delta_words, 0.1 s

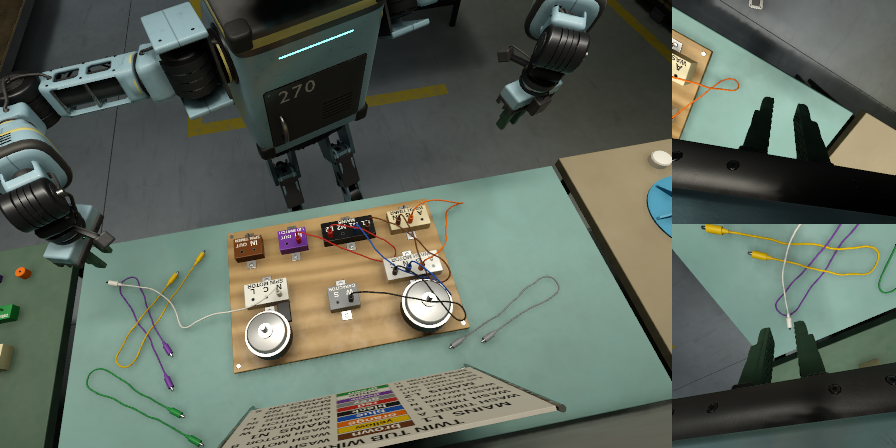R -522 720 328, -6 100 1, -9 0 -100, 23. L 359 682 629, -8 99 13, 89 1 46, 23. Base. Camera 916, -4 88 48, 100 5 0

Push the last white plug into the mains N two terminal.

R left 2 away 1 tipaway 0 L left 1 up 1 away 2 tipaway 0 B475495500
